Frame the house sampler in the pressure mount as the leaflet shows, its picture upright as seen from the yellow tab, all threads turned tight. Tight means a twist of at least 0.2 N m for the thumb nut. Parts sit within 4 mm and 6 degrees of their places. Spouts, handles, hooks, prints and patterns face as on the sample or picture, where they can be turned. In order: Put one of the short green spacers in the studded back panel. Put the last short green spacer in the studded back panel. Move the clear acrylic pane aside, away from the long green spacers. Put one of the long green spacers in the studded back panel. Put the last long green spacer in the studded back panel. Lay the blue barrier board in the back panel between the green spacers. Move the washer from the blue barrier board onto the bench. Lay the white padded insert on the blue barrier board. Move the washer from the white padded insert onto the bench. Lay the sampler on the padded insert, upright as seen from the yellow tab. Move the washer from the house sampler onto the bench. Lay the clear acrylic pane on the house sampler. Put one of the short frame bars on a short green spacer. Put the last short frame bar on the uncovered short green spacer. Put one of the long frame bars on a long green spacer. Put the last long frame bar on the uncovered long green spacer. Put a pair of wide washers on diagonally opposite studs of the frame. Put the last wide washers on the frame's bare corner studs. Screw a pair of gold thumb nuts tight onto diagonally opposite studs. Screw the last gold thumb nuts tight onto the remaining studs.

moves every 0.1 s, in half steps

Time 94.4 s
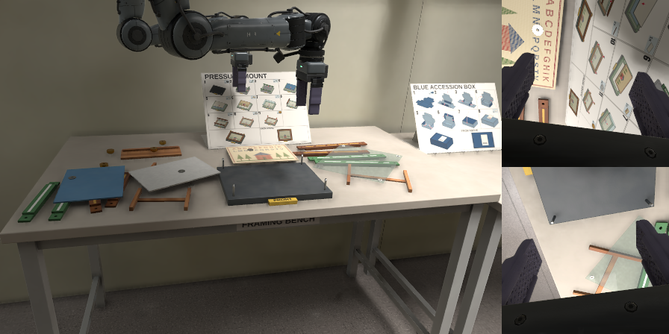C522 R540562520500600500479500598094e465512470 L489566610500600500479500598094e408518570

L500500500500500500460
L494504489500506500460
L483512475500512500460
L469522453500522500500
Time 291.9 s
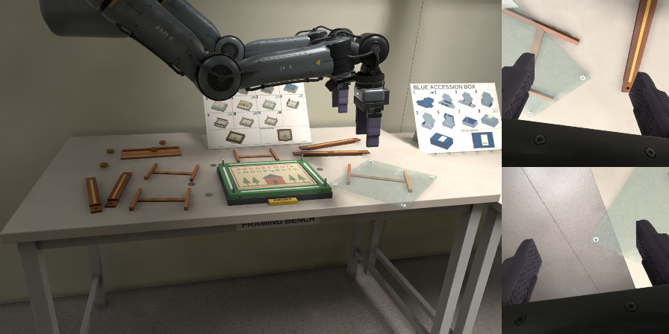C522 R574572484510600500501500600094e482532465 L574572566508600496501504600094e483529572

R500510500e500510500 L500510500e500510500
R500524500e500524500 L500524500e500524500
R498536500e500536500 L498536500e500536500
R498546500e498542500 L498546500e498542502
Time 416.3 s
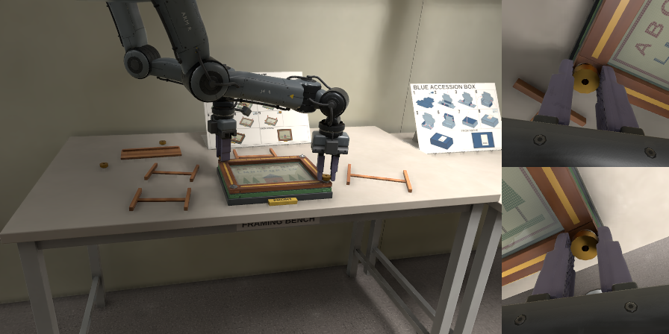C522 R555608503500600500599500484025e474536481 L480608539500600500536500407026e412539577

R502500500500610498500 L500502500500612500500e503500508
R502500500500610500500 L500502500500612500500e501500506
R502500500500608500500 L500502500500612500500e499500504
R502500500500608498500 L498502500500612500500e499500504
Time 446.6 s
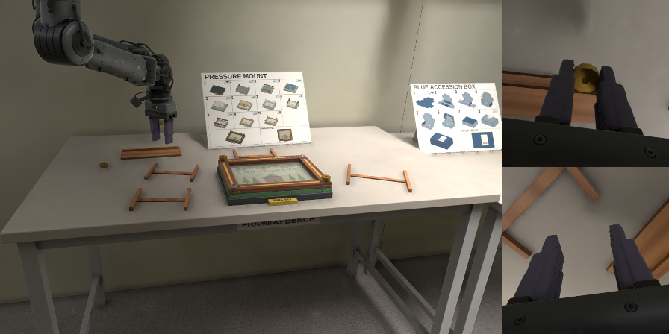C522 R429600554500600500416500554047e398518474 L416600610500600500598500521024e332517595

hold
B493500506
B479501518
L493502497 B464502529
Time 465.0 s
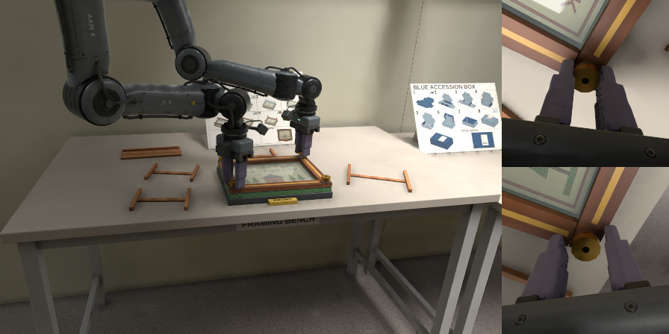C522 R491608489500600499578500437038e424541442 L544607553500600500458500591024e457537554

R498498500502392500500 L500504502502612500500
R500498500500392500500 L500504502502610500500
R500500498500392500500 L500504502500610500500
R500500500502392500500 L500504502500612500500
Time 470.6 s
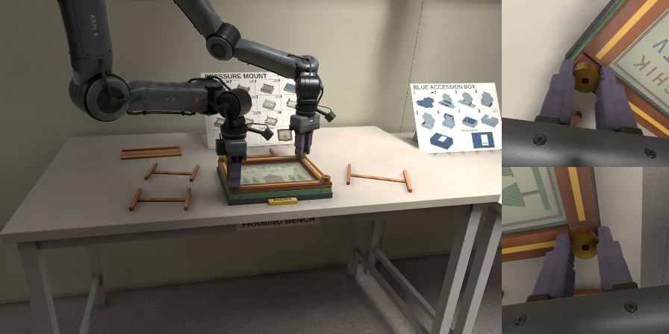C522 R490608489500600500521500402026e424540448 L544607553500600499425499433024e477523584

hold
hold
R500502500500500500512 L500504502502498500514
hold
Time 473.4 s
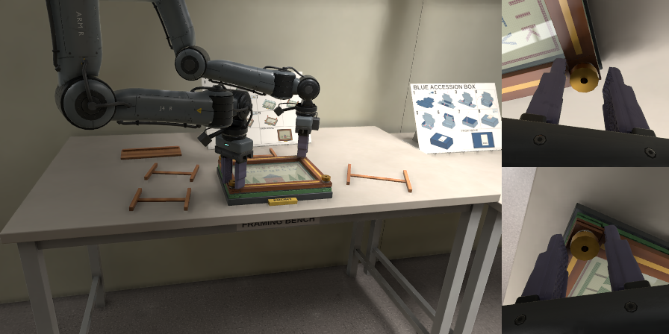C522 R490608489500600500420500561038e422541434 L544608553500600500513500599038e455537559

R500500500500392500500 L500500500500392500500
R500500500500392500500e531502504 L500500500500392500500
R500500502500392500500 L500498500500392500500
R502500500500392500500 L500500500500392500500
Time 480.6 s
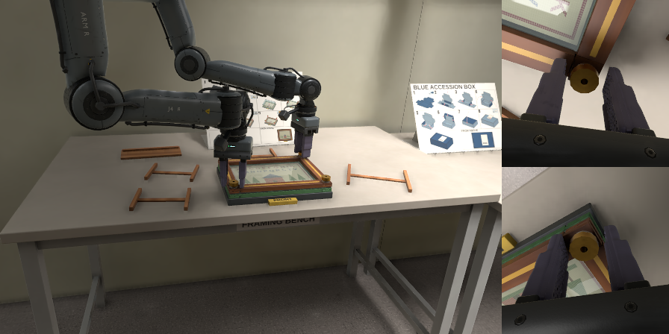C522 R490608489500600500400500502038e426541433 L544608553500600499452500588038e456537556

R502500502500392500500 L502500502502392500500e517492472
R498500500500392502500 L500502500502392500500
R500500500500392502500 L500500498500392500500
R500500500500400500462e522496498 L500500502500398500462
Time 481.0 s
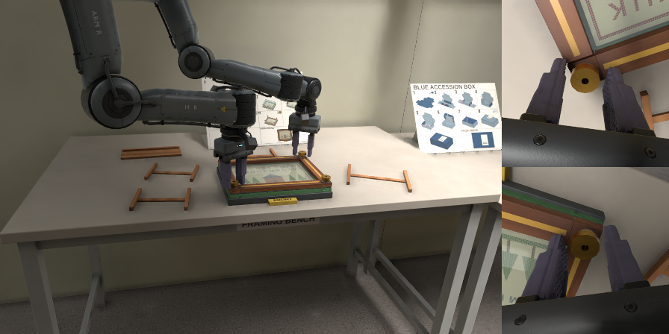C522 R491608489500600500432500427038e435541433 L544608553500600500403500523038e460535549

R500500500500438500500 L500500502500438500500
R498502500500480502500 L498500498500480502500
hold
R500500500
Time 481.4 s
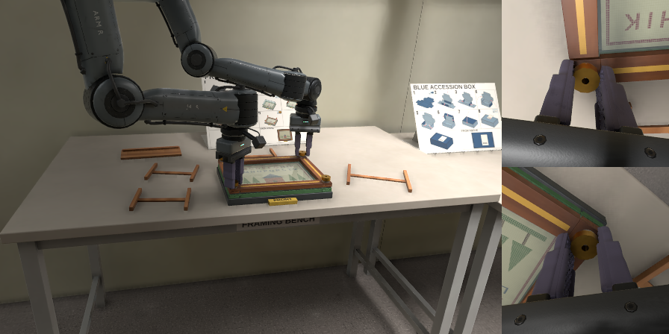C522 R490608489500600500446500416026e436540433 L544608553500600500400500504024e462534547

hold
R500500500500508500500 L500500500500510500500
R500500500500548500500 L500500500500548500500
R500500500500590500500 L500500502500590500500
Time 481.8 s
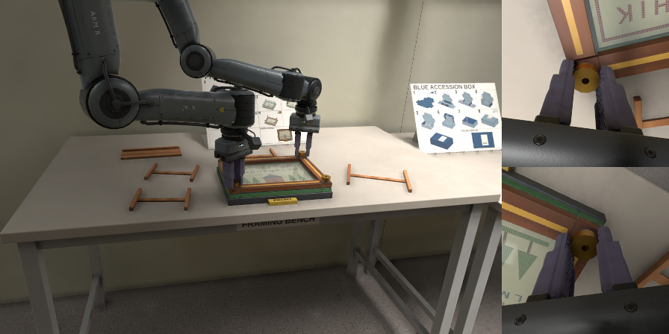C522 R490608489500600500427500432026e434541434 L544608553500600500404500530024e461534548

R500500500500606500500 L500500502500606500500
R500500500500610500500 L500500500500610500500
R500500500500610500500 L500500500500610500500
R500500500500610500500 L500500502500610500500
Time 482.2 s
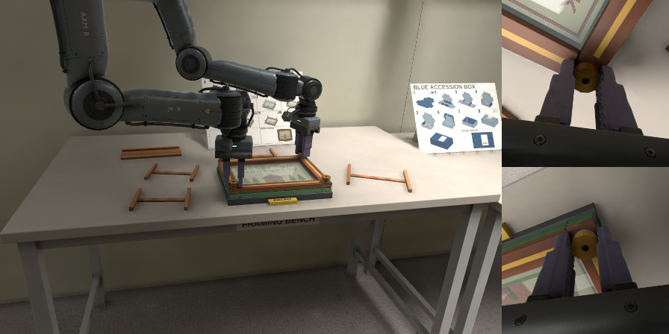C522 R491608489500600500400500498025e426541434 L544608553499600500449500586024e457536554

R500500500500610500500 L500500502500610500500
R498500500500610500500 L500500502500610498500
R498500500500610500500 L498500502500612498500
R498500500500610500500 L498500502500612500500
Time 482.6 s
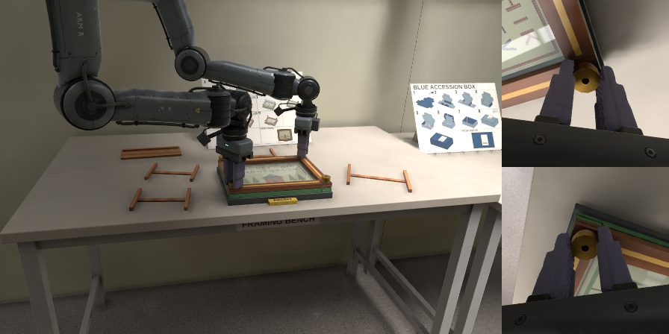C522 R491608489500600500441500581025e422541433 L544608553500600500541500591024e455537558

R498500500500610500500 L500500502500610500500
R498500500500610500500 L500500502500610500500
R498500500500610500500 L500500502500610500500
R498500500500610500500 L500500502500610500500
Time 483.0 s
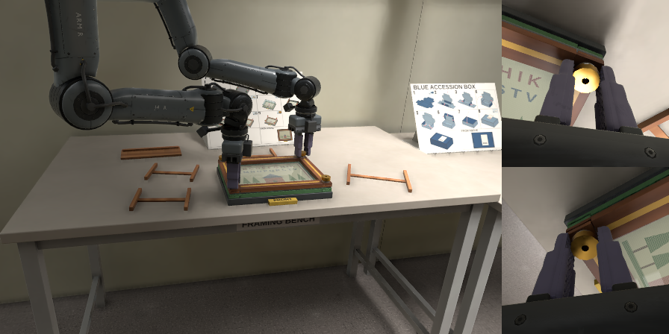C522 R491608489500600500521500598025e420541434 L544608553500600500595500531024e457537563

R498500500500610500500 L501500504500610500500
R498500500500610500500 L501500504500610500500
R498500502500610500500 L501500504502610500500
R498500502500610500500 L501500504502610498500
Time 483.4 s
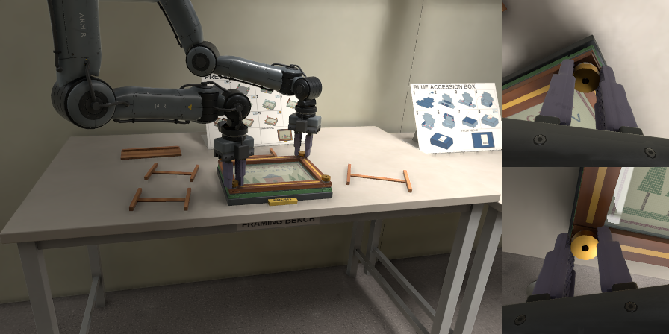C522 R491608489500600500587500549025e420541436 L544608553500600500586500449024e462535568

R498500502500610500500 L500500502500612498500
R498500502502608500500 L502500502500612500500
R498502502502608500500 L502500502500610500500
R500502502500610500500 L502500502500610500500e531476535
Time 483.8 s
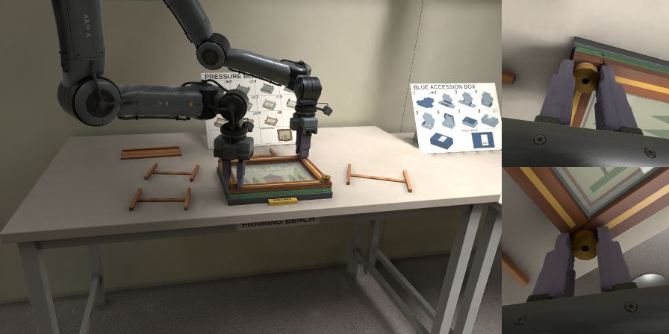C522 R491608489500600500594500467025e421541441 L544608553500600500519500402024e470530576

R500502500500610500500 L502500502500610498500
R500502500500610500500 L502500502500610498500
R498500500500608502500e505496530 L502500502500610500500
R498500500500602502500e502496520 L502500502500602500500
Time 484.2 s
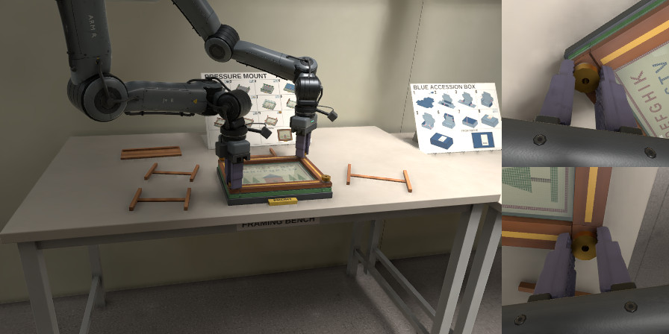C522 R491608489500600500539500408024e422541448 L544608553500600500440500420024e476524583

R498500500500562502500 L500500502500564500500
R498500500500520500500 L500500502500522500500
hold
hold
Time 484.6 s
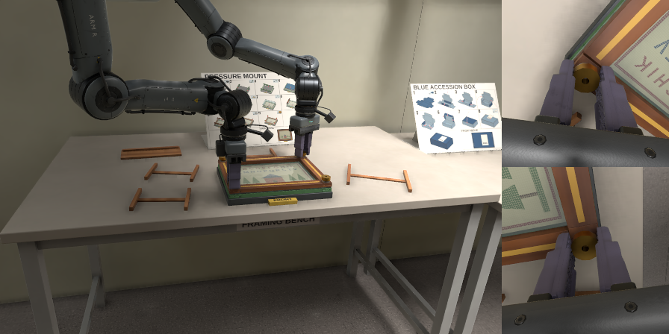C522 R491608489500600500521500402024e422540451 L544608553500600500426500433024e478522585

R500500500500498502514 L500500502500500500514
hold
hold
hold
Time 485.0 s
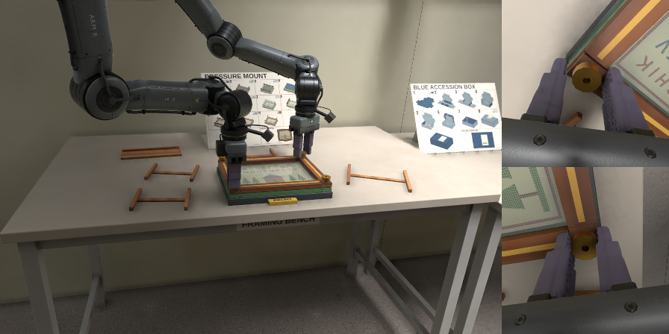C522 R490608489500600500521500402032e423540451 L544608553500600500426500433038e478522585

R500500500500500500500
R500500500
R500500502500492500500 L500500498500492500500
R500500502500452500500 L500500498500454500500e485514486
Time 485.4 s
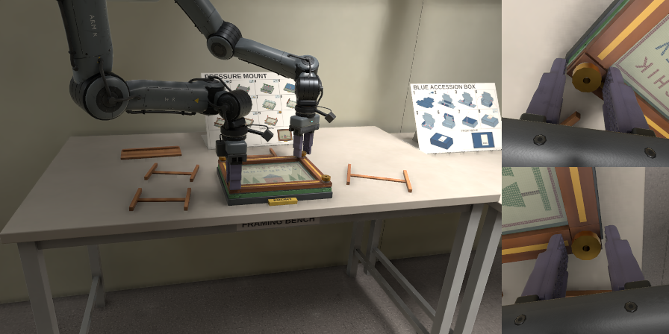C522 R490608489500600500523500403038e423540450 L544608553500600500428500431038e478522585

R500500500500412500500 L502500498500412500500
R499500496500394500500 L499502496500394500500
R500500498500390500500 L500500500500390500500e471528473
R500500500502392500500 L500500502500390500500
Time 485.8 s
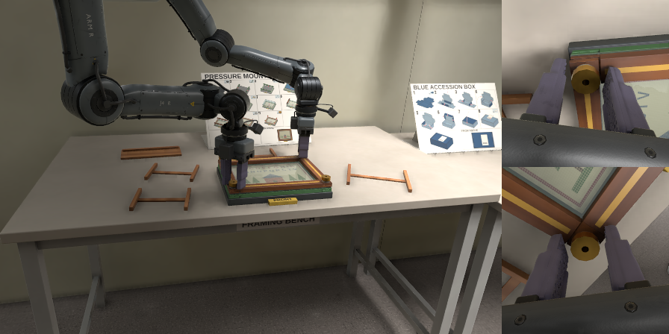C522 R491608489500600499584500446038e423541441 L545608553500600499495499400038e473527579

R498500500502392500500 L498502500500392500500
R500500502500392500500 L500500500502392500500e463526464
R500500500500392500500 L500500500502392500500
R502500500502392500500 L500500498500392500500
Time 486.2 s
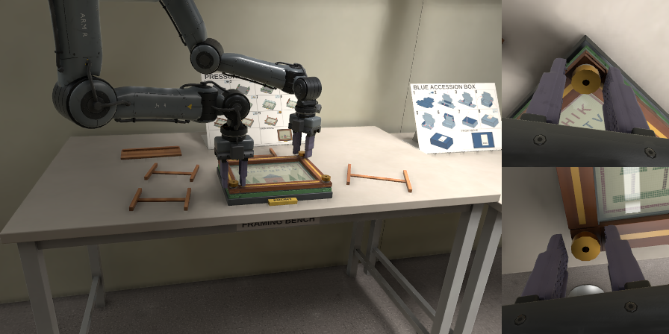C522 R490608489500600500593500537038e421541436 L544608553500600500578500438038e465533571

R500500500502392500500 L500500500500392500500
R500500502500392500500 L500500500502392500500
R500500500500392500500 L502500500502392500500
R500500500500392500500 L502500500502392500500
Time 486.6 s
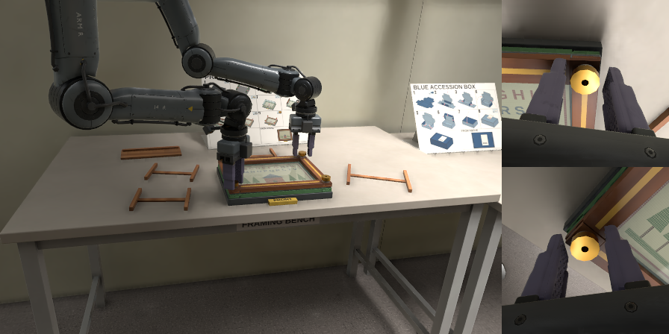C522 R491608489500600500534500594038e420541434 L544608553500600500598500517038e459536565

R500500500500392500500 L500500500502392498500
R500500500500392502500 L500500500500392498500
R500500500500390502500 L500500500500392500500
R500500500500392500500 L500500500500392500500
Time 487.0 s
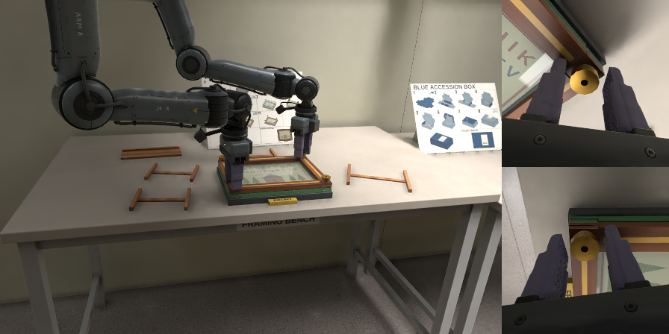C522 R491608489500600500452500588038e421541433 L544608553500600500552500585038e456537561

R500500500500392500500 L502498500500392500500
R500500500500392500500 L500500500500392500500
R502500502500390500500e527500503 L502500500502392500500
R500500500500392500500 L500500502502392500500
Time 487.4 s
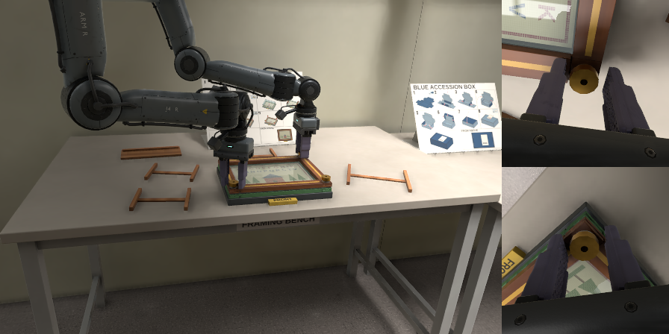C522 R491609489500600500403500522038e425541433 L544608553500600500471500596038e455537557

R500498500500392500500 L502498500500392500500
R498500500500392502500 L500500500500392500500
R500500500500392502500 L498502500500392500500
R500500500500392500500 L500500500500392500500
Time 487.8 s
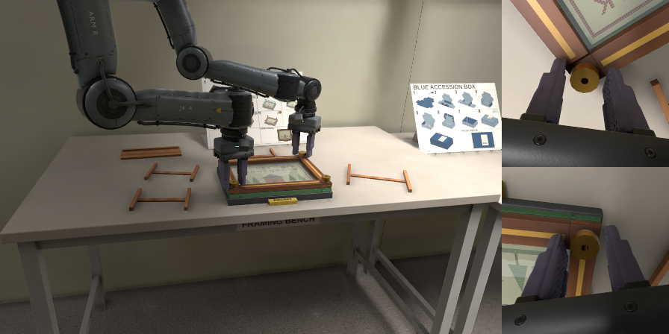C522 R490608489500600500418500442038e432541433 L544608553500600500409500542038e458536552

R500500500500400500462e526496495 L500500500500398502462
R502500498498438500500 L500500500500438502500
hold
L498500502502498500500
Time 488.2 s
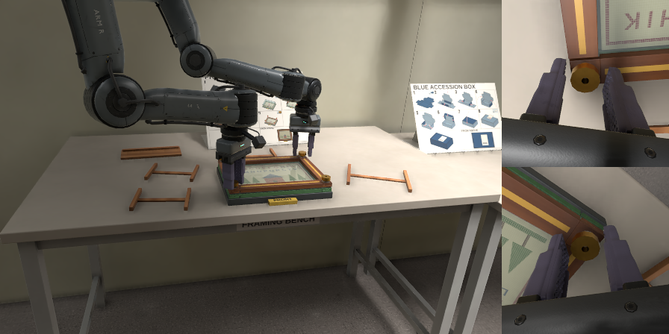C522 R491608489500600499446500416029e436540432 L544608553500600500400500505036e461534548

hold
hold
hold
hold
R500500500500508500500 L500500500500510500500
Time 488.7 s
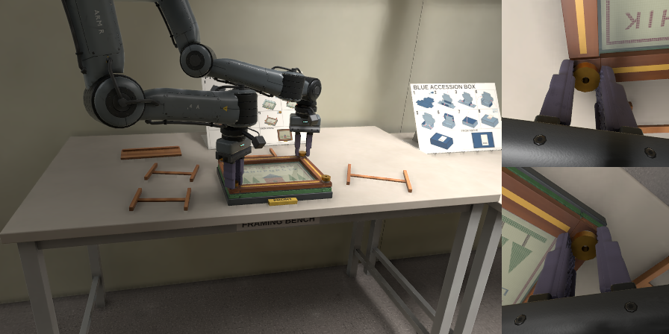C522 R491608489500600499446500416024e436540432 L544608553500600500400500504024e461534548

R500500500500546500500 L500500500500548500500
R500500500502586500500 L500500500500588500500
R500502500502604500500 L500500500500606500500
R498502500500608500500 L500500500500610500500
